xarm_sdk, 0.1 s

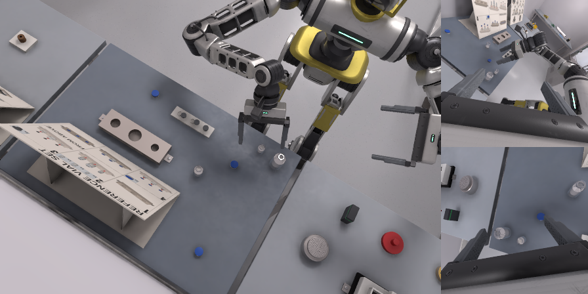R 463 -95 148, 49 31 -81, 30 -94 -19, 110. L 392 151 340, 8 -89 -45, -89 -26 36, 110. Base. Camera 920 -131 1088, -38 -6 -92, -43 89 12
right.set_servo_cartesian([462.8, -95.0, 148.5, -167.1, -33.4, 10.3])
right.set_gripper_position(850)
left.set_servo_cartesian([391.8, 150.5, 339.9, 141.0, -54.7, -40.0])
left.set_gripper_position(850)
base.move(0.0, 0.0, 0.0)

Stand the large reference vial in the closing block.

right.set_servo_cartesian([452.5, -60.8, 140.6, -173.0, -34.0, 18.1])
